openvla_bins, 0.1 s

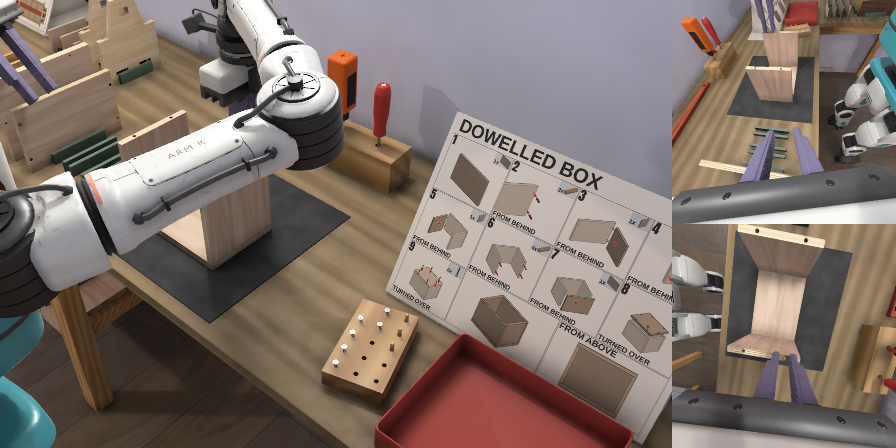R -134 -111 1111, -1 76 64, 63 -49 60, 18. L -513 -231 1229, 57 77 30, -42 58 -69, 34. Base. Camera 812, 1 -76 -65

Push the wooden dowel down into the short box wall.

125 130 125 128 128 128 36 128 128 128 128 128 128 67 128 128 128
